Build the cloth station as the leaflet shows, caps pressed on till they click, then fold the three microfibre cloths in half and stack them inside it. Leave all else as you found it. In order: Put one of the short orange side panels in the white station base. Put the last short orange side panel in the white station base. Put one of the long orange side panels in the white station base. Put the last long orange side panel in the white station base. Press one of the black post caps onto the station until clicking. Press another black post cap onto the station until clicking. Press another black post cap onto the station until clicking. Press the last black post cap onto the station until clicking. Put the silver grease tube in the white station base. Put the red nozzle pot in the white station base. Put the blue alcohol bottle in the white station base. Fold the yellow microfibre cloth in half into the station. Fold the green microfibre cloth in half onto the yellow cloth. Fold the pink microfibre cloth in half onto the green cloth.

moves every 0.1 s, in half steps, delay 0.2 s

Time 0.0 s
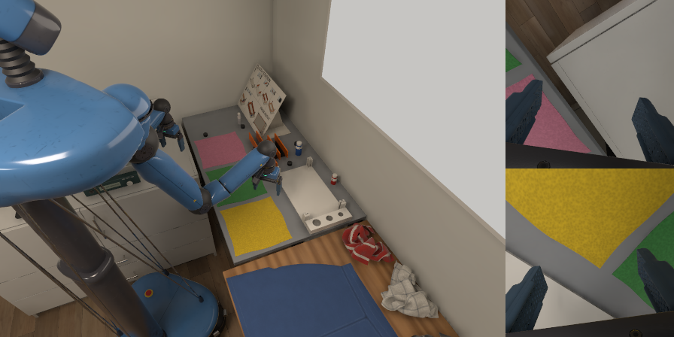C544 R505758476500600500407500536094e442718431 L393747542500600500407500536094e343713484

hold
R486500498
R469500494
R443500491
R421498488
R409498485
R405498484
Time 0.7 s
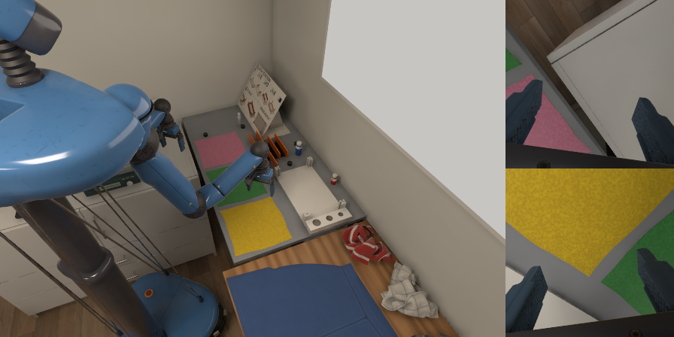C544 R496758475500600500407500536094e437720429 L393747542500600500407500536094e343713484

R407500486
R407502486
R407502486
R407500484
R407500484
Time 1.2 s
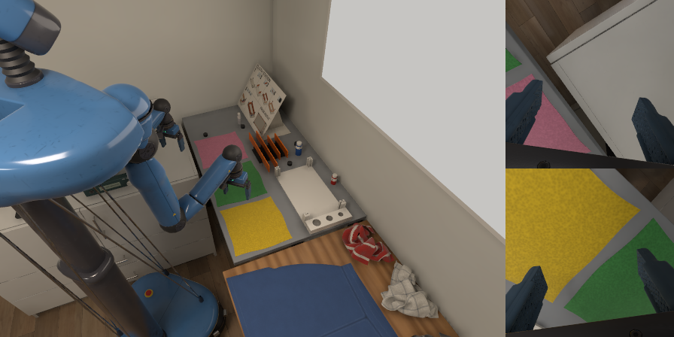C544 R470758471501600500407501536094e420724417 L393747542500600500407500536094e343713484

R407500486
R421500488
R441500491
R464500496
R486500498
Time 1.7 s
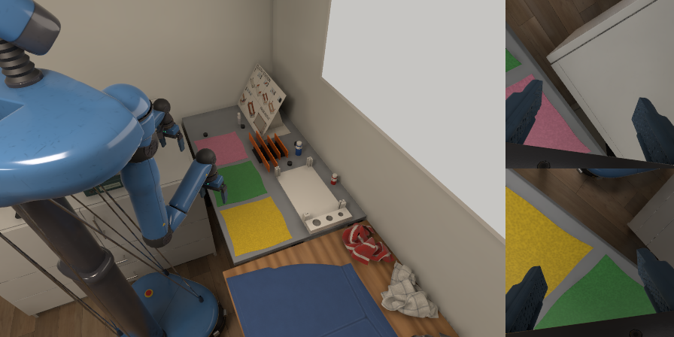C544 R446757467501600500407501536094e409723402 L393747542500600500407500536094e343713484

hold
hold
hold
B500500498
B501499492
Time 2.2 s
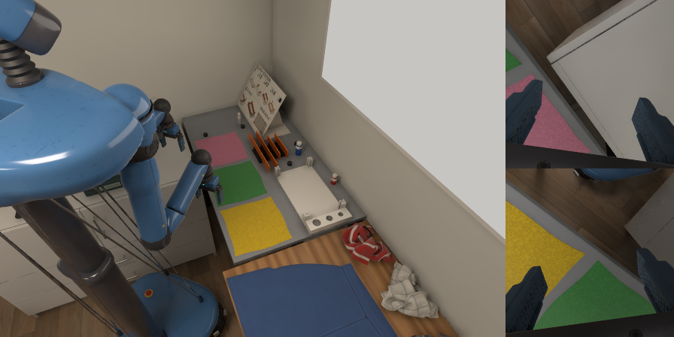C544 R443757467500600500407500536094e409722399 L393747542500600500407500536094e343713484

R500500500 B502498484
B503497476
B503497469
B504496462
B505495455
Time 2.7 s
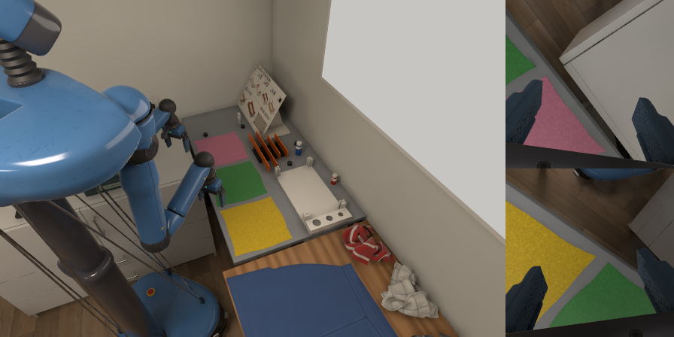C544 R448757461500600500410500543094e409722396 L403747540500600500409500543094e350713486

B505494448
B506494442
B507493436
B507492432
B507492428
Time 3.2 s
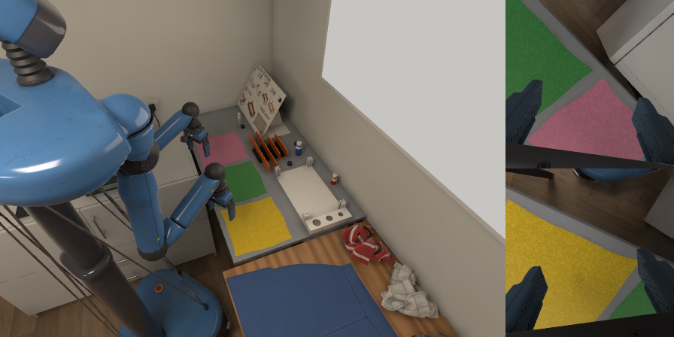C544 R459757445500600500419500559094e409722389 L429747531500600500419500558094e365713487

L500498498 B508492425
B508491422
B508490420
B508491419
B508491419
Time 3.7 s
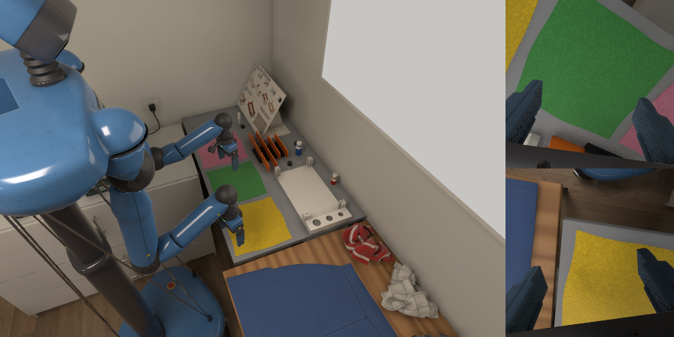C544 R470757417500600500439500579094e406722378 L466747508500600500439500579094e391713485

B508491419
B508491420
B508491423
B508491426
B507492429
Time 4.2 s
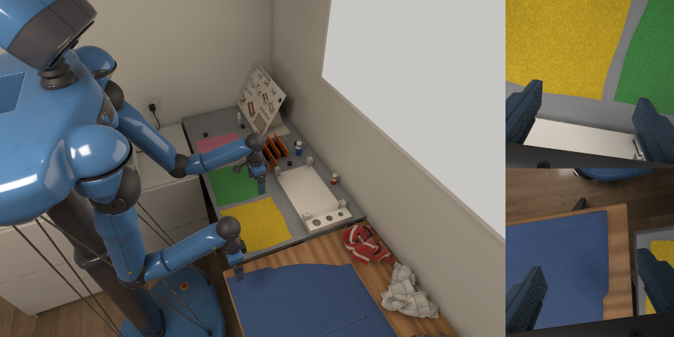C544 R472758384500600500466500594094e399722367 L496747472500600500466500594094e418713473

B506493433
B506493438
B506494443
B506494449
B505495456
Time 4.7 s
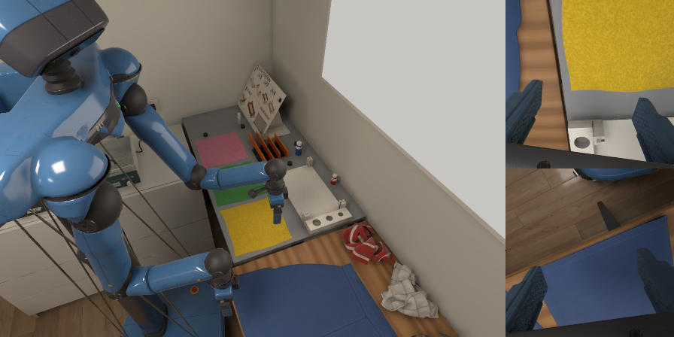C544 R465757355500600500494500600094e389722359 L513747433500600500494500600094e440713454

B504496463
B503497470
B502498478
B501499486
B501499494
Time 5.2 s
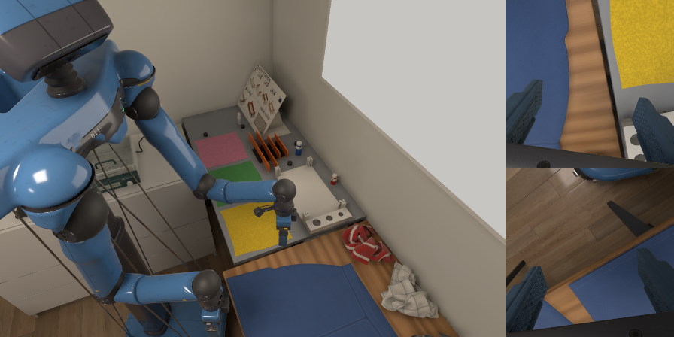C544 R460758343500600500507500600094e385722356 L517747414500600501506500600094e446713445

hold
hold
hold
hold
hold
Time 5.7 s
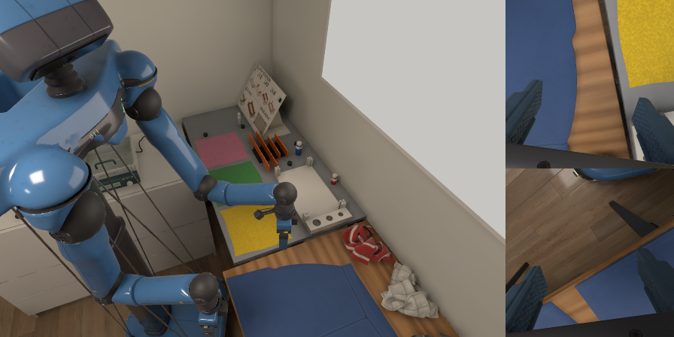C544 R459757342500600500508500600094e384722356 L517747412500600500508500600094e448713443

B501502500
B507511500
B515524500
B523536500
B527542500
B528543501
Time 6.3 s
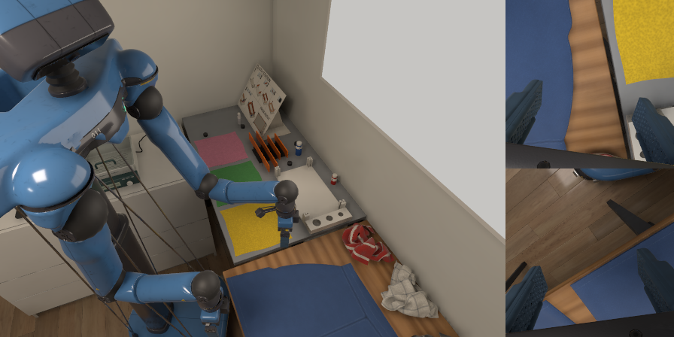C544 R461758345500600501508499600094e388722361 L520746415501600501508499600094e451713448

B524538501
B518528500
B509514499
hold
hold
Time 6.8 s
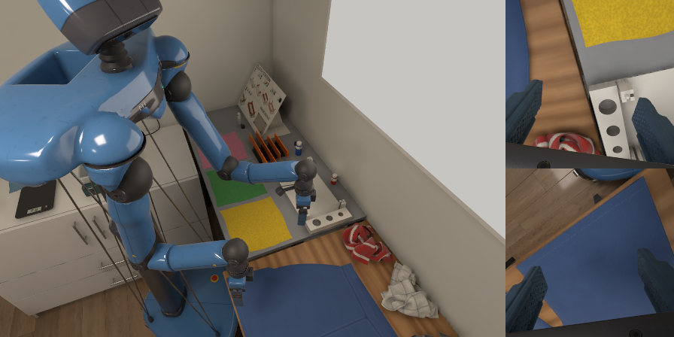C544 R479757368499600499508501600094e403722380 L537748439499600499508501600094e466713468

hold
hold
hold
hold
hold
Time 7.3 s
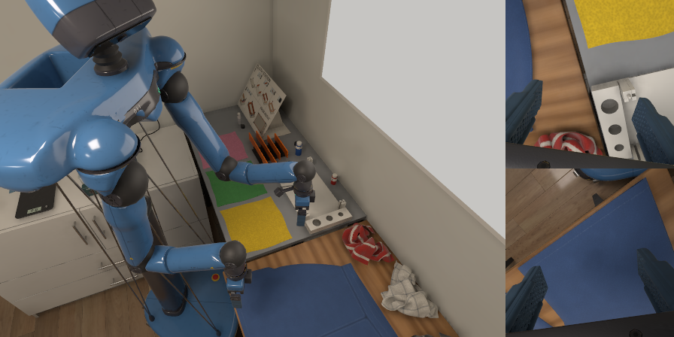C544 R477758366500600500508500600094e403722381 L536747436500600501508499600094e467713468

hold
hold
L500500500
L514506518500496500500
L528512536500490500500
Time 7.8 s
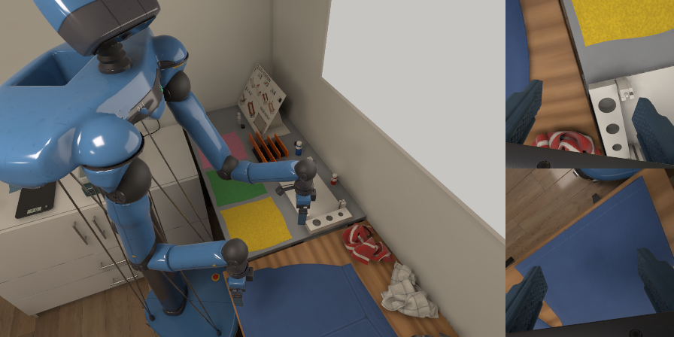C544 R478757367500600500508500600094e403722381 L536747437500600500508500600094e467713468

L544518554500484500500
L554522565500480500500
L557524572500478500500
L557524572500478498500
L557522572500478498500
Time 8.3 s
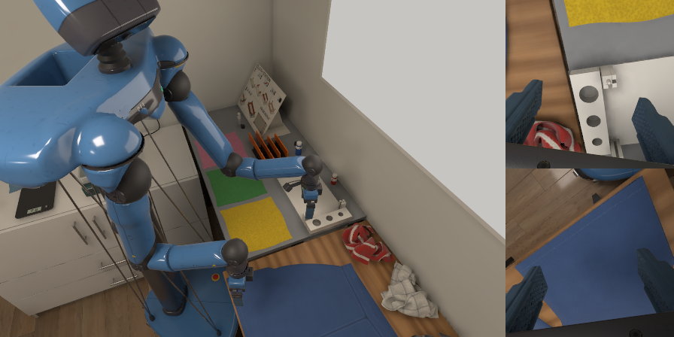C544 R478757367500600500508500600094e403722381 L547752450499600500495500600094e473710473

L556522570500480500500
L547520558500484500500
L533514540500488498500
L516506520
L503500504500498498500
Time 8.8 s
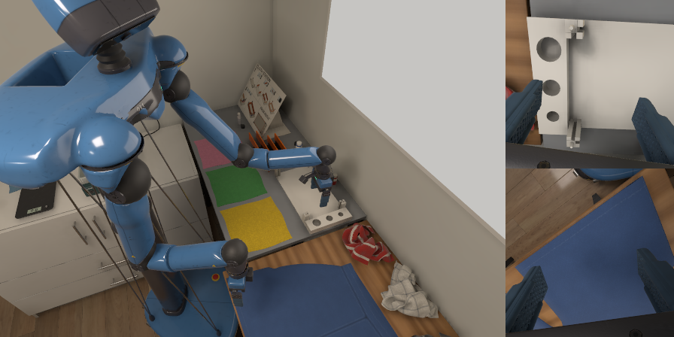C544 R478757367500600500508500600094e403722381 L560758467499600500478500597094e482705478

hold
hold
L495498507500492500500
L490500519500484500500
L482500528500476500500
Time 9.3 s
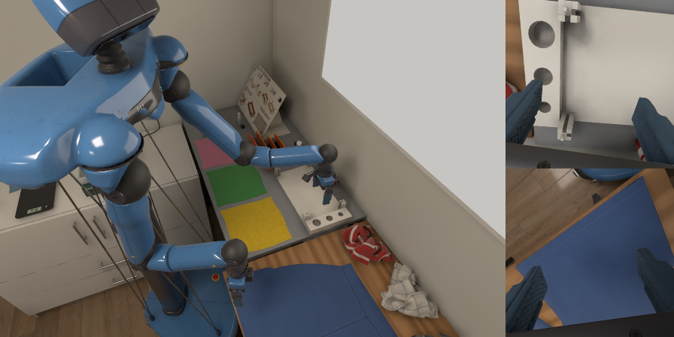C544 R478757367500600500508500600094e403722381 L562758469500600500475500597094e483705479

L476500533500470500500
L473498537500468500500
L473500537500466500500
L475500537500466500500
L475500537500468502500
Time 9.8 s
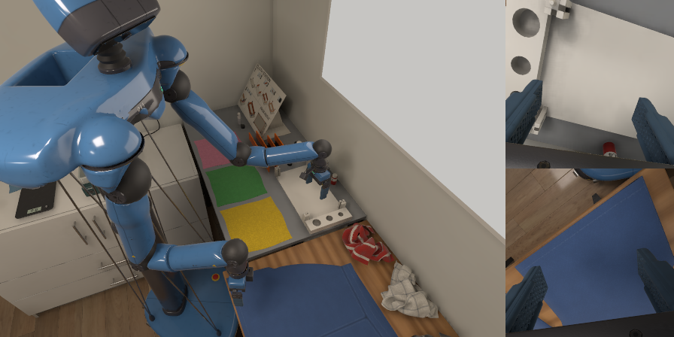C544 R478757367500600500508500600094e403722381 L557758477500600500452500588094e478709482

L475500537500468502500
L475500537500466500500
L473500537500466500500
L473500537502466500500
L475500537502468500500
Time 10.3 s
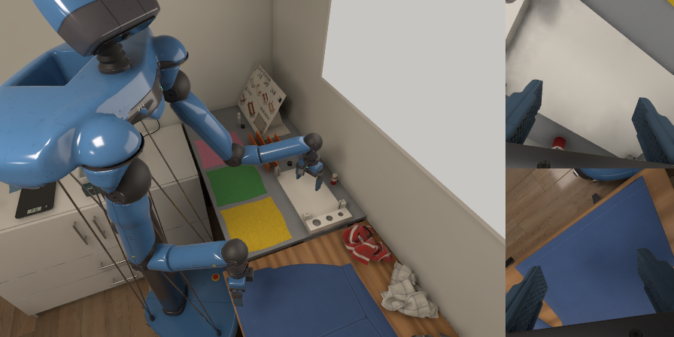C544 R478757367500600500508500600094e403722381 L550758487500600500427500568094e471713486

L475500537500468500500
L475500537500466500500
L475500537500466502500
L475498537500468502500
L475500535500468500500
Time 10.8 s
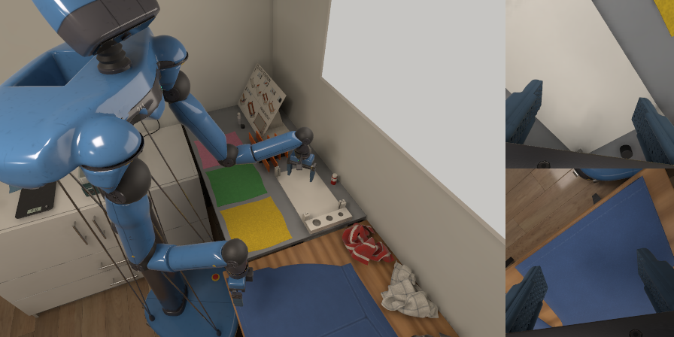C544 R478757367500600500508500600094e403722381 L543758498500600500409500541094e465716490

L478500530500474500500
L485500520500482500500
L493500509
hold
hold
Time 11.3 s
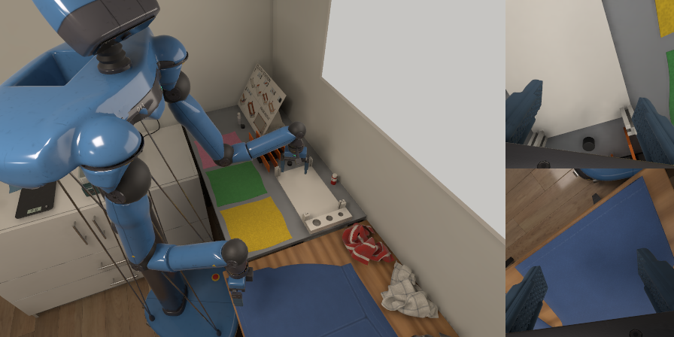C544 R478757367500600500508500600094e403722381 L537758506500600500401500516094e461717492

hold
L500498500500498500500
L505498521500496500500
L517500557500494500500
L524500580500492500500
L525500586500492500500
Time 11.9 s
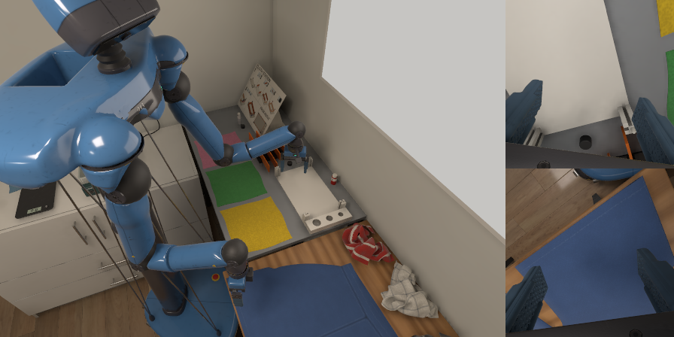C544 R478757367500600500508500600094e403722381 L538758508500600500401500513094e461717493

L525500586500492500500
L526500584502490500500
L518498563
L506498529
L501498506500498498500
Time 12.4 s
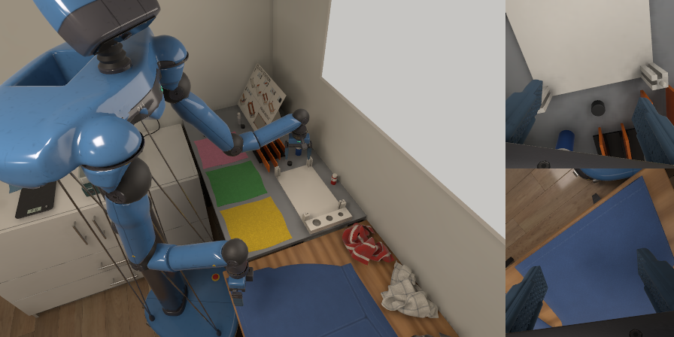C544 R478757367500600500508500600094e403722381 L545759531500600500400500505094e471711503

hold
hold
L492500517500496500460
L485500538500490500460
L476500562500482500460
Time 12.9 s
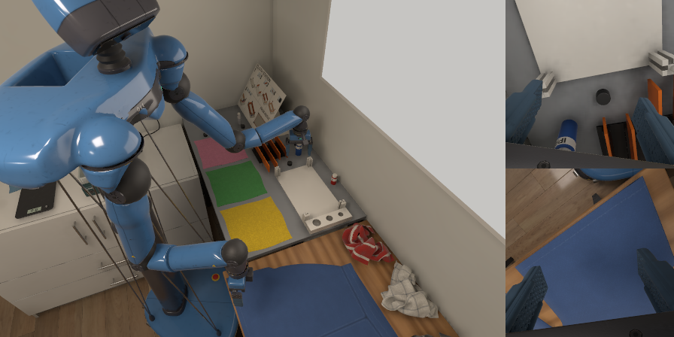C544 R478757367500600500508500600094e403722381 L545758535500600500400500504094e472710504

L468500579500476500460
L465500584500474500460
L465498584500474500467
L465498584502476500500
L467502583502476500500
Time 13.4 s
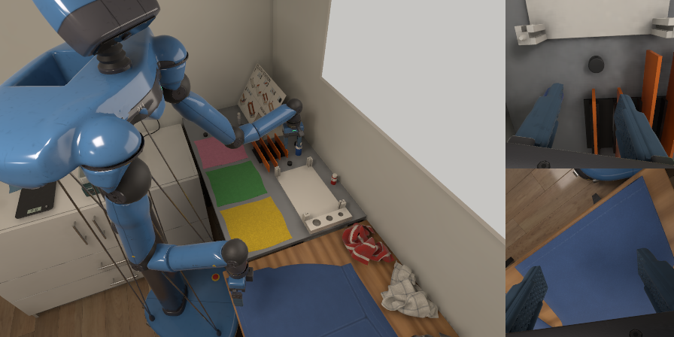C544 R478757367500600500508500600094e403722381 L538758555500600499401500483047e470708514

L470518575500480500500
L472532565500486500500
L480538548
L486534529
L494520513
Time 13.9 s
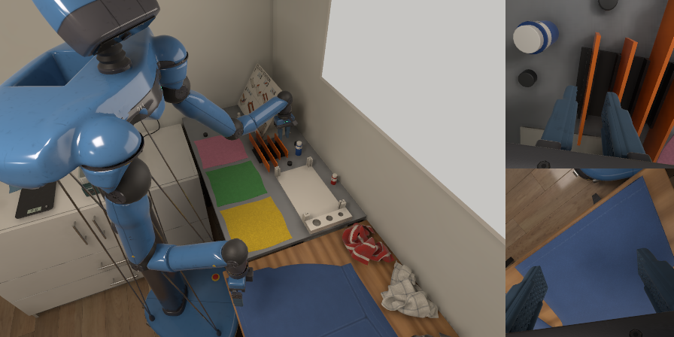C544 R478757367500600500508500600094e403722381 L530762574500600500406500466028e469705522

hold
hold
hold
L500516500
L500534500
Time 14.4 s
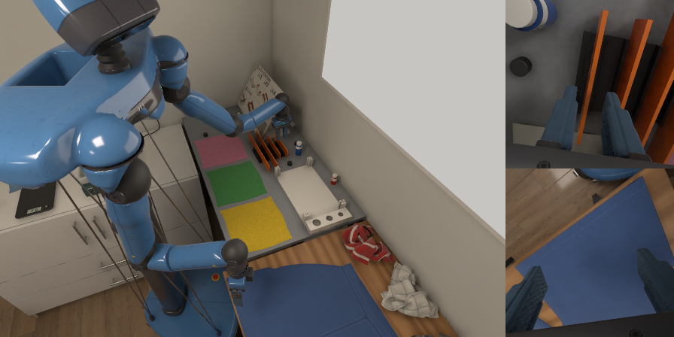C544 R478757367500600500508500600094e403722381 L528767578500600500406500466028e469704524

L500540500
L500540500
L500538500
L500534500
L500520500
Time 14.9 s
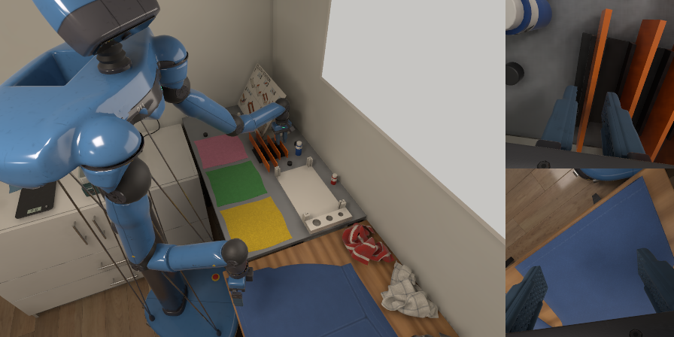C544 R478757367500600500508500600094e403722381 L528776578500600500406500466028e470703524

hold
L498500500
L498500500500498502500
hold
L500498500500500500500
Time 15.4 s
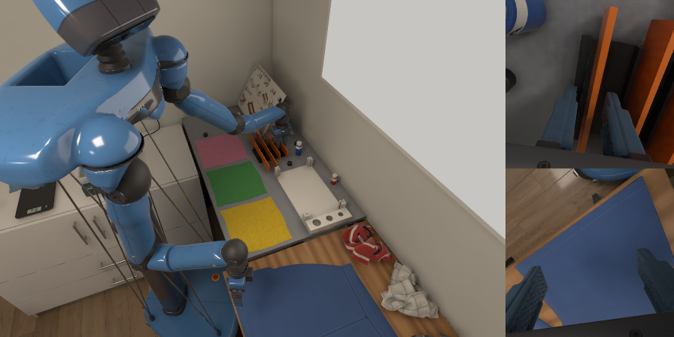C544 R478757367500600500508500600094e403722381 L528780578500600500406500466028e471702525

L500500498
L500500500500500500472
hold
hold
hold
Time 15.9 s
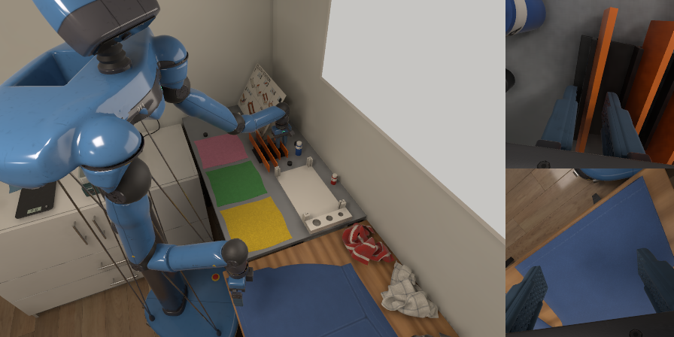C544 R478757367500600500508500600094e403722381 L528781578500600500406500466028e471702525

hold
hold
hold
hold
L500482500
L500460500
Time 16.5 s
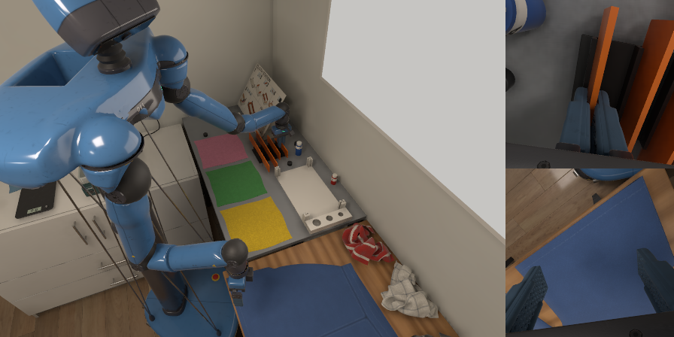C544 R478757367500600500508500600094e403722381 L528780578499600500406499465009e471702526

L500438498
L499426496500502500500
L498438488500510500500
L495458479500516500500
L494478471500524500500
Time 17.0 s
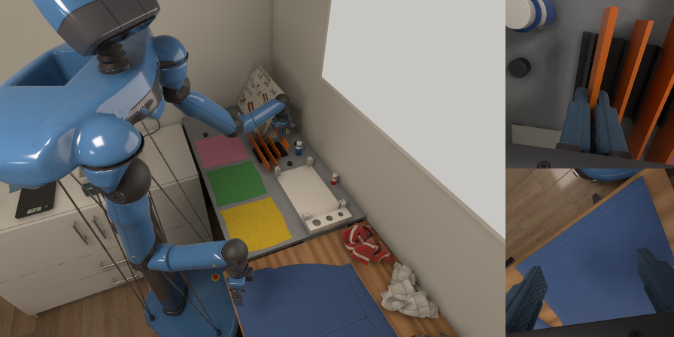C544 R478757367500600500508500600094e403722381 L528766577500600500406500467009e469704523

L492494465500530502500
L493500461500530502500
L493500461498530500500
L491498461498530500500
L493498461500530500500
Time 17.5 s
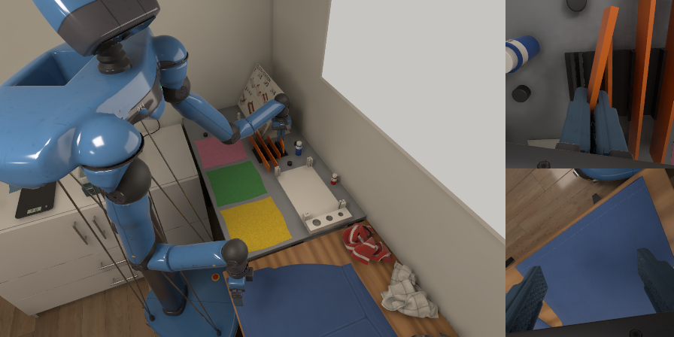C544 R478757367500600500508500600094e403722381 L526762568500600500400500492009e465709517

L493500461500532500500
L493500461500532500500
L493498461500530500500
L491500461500530500500
L495500463500530500500
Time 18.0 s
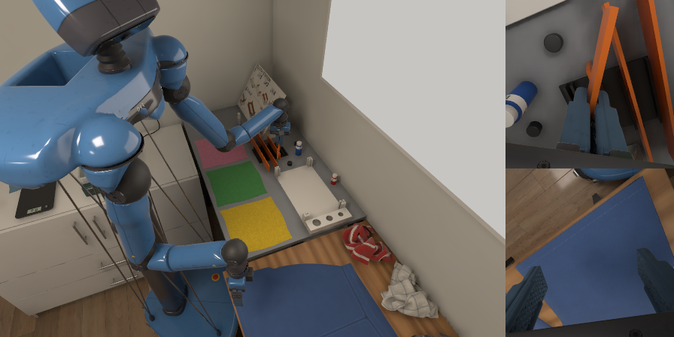C544 R478757367500600500508500600094e403722381 L524762557500600500402500522009e461714510

L498500466500530500500
L500500468500530502500
L502500470498532502500
L503500472498532500500
L503500472500530500500
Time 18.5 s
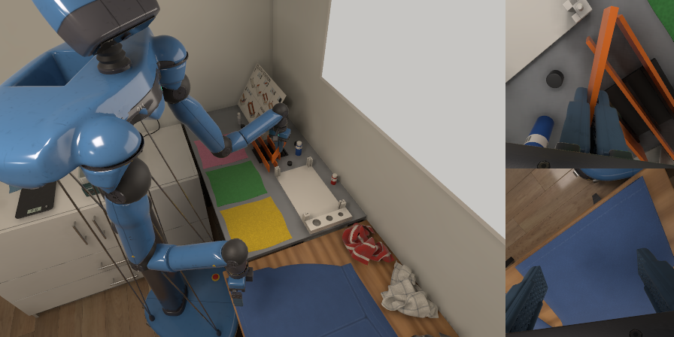C544 R478757367500600500508500600094e403722381 L523762548500600500413499549009e457717505

L504500470500530500500
L504500470500530500500
L504500470500530500500
L503500472500530500500
L503500472500530500500
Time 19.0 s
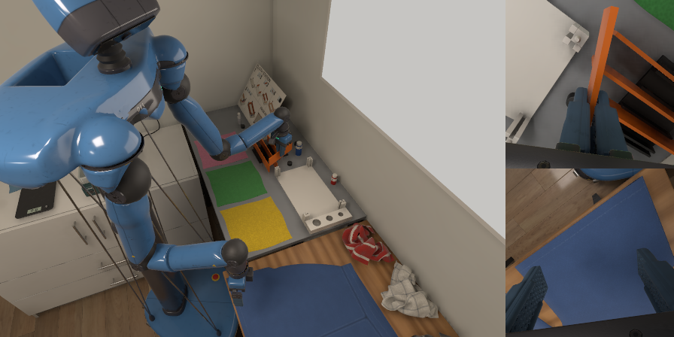C544 R478757367500600500508500600094e403722381 L525763540500600500431500573009e456718502

L504500470500532500500
L503500472498532500500
L503500472498530500500
L503498476500524500500
L502498484500516500500
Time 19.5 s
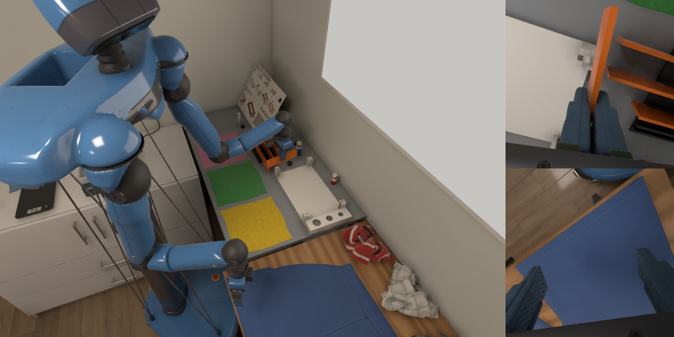C544 R478757367500600500508500600094e403722381 L526763532500600500456500590009e455719499

L501500492500508500500
hold
hold
hold
hold
L510500503
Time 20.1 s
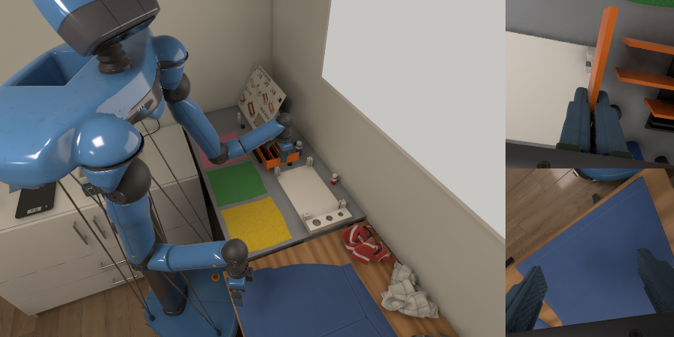C544 R478757367500600500508500600094e403722381 L526763529500600500466500594009e454719497

L521500509
L533498512
L540498515
L542498517
L542500517
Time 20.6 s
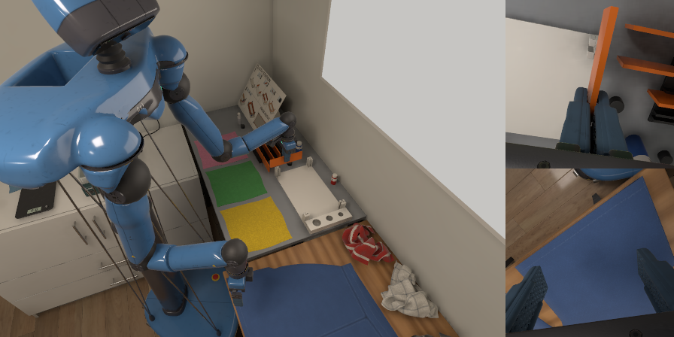C544 R478757367500600500508500600094e403722381 L532763531499600500466500594009e458717499

L534508514
L525516509
L512520503502500498500
L502520500
L500512500
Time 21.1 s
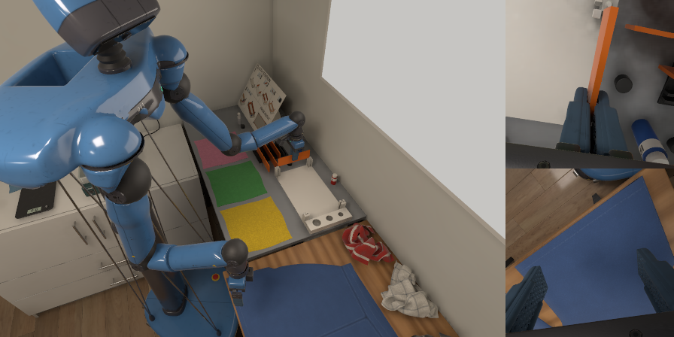C544 R478757367500600500508500600094e403722381 L541765535499600500466500594009e468713503

hold
hold
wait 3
L500500502
hold
hold
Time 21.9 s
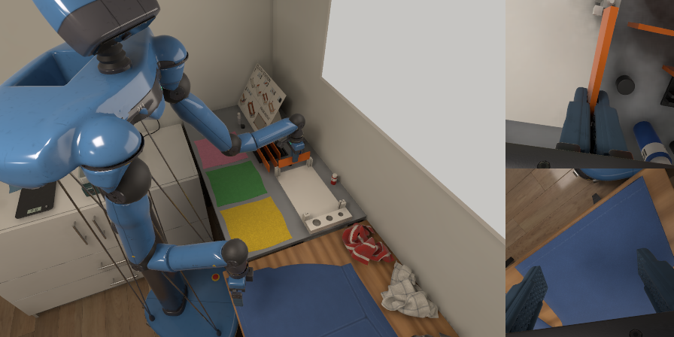C544 R478757367500600500508500600094e403722381 L541768535500600501466499594009e467713503

L500498500
hold
hold
L498498498
hold
L498500498
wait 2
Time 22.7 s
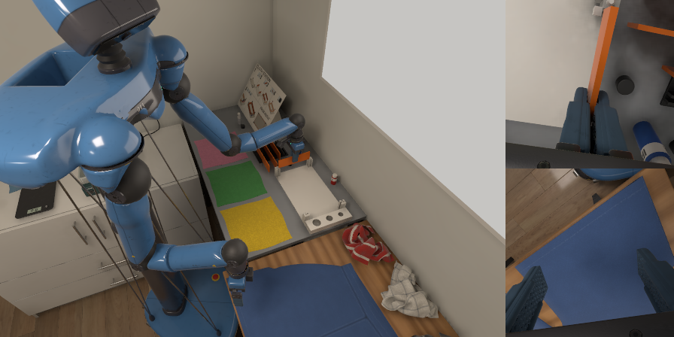C544 R478757367500600500508500600094e403722381 L541768534500600501466499594009e467713503

hold
L500502500
L500504500
L500506500
L500506500
L500504500
hold
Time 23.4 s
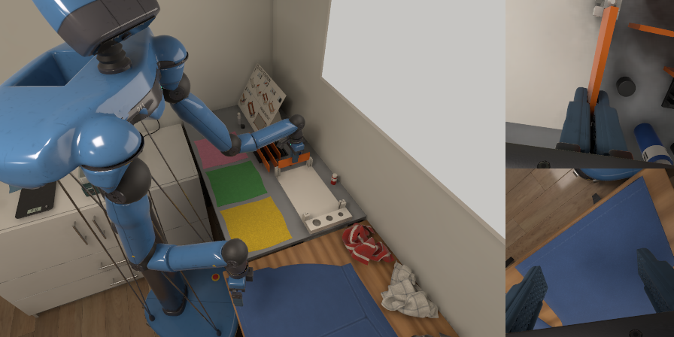C544 R478757367500600500508500600094e403722381 L541769534500600501466499594009e467713502

hold
L498504500
L498510500
L500516500
L500520500
L500522500
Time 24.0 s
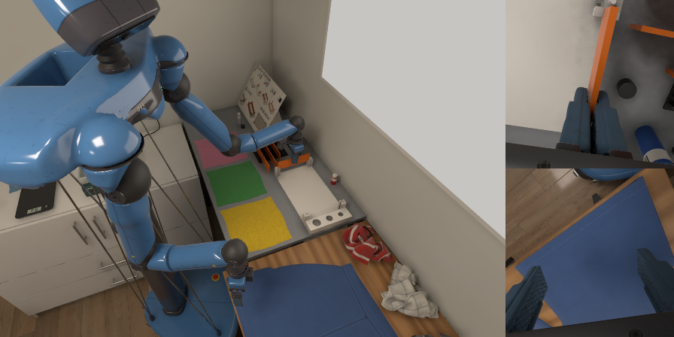C544 R478757367500600500508500600094e403722381 L541770534500600501466499594009e467713502

L500524500
L500522500
L498520500
L498516500
L500512500
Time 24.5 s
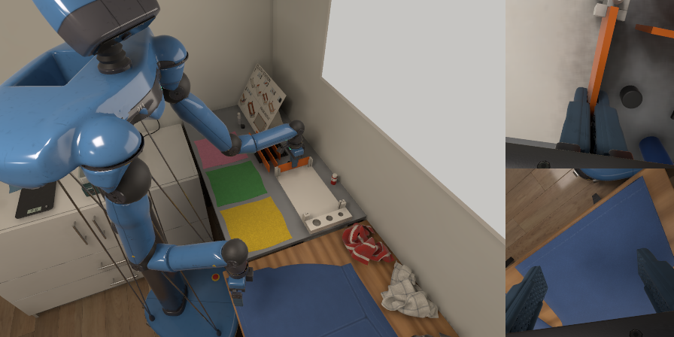C544 R478757367500600500508500600094e403722381 L541777534500600501466499594009e467713503

L500506500
hold
hold
L500502500
L500506500
L500508500
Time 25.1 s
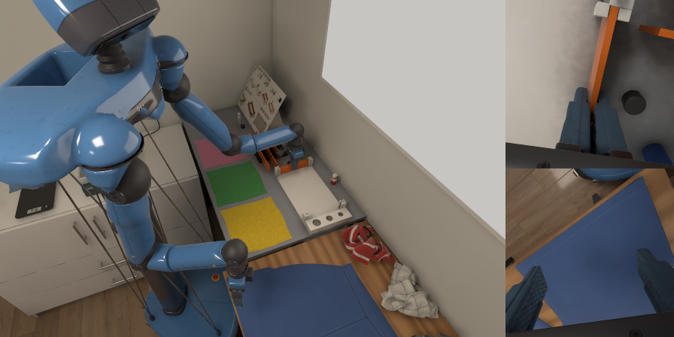C544 R478757367500600500508500600094e403722381 L541780534500600501466499594009e468713503

L498510500
hold
hold
L500514500
L500516500
L498520500
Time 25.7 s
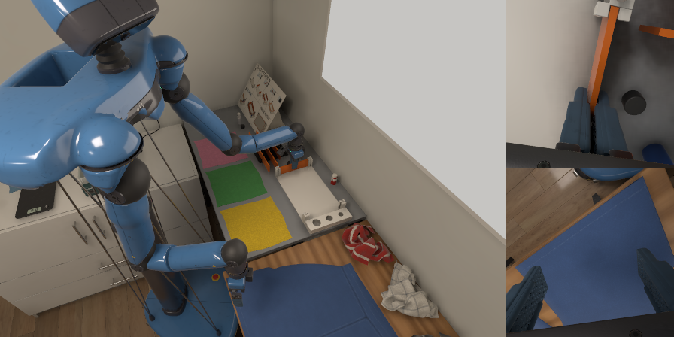C544 R478757367500600500508500600094e403722381 L541780534500600501466499594009e468712503

L498522500
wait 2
L498518500
L498512500
L498506500
L498500500
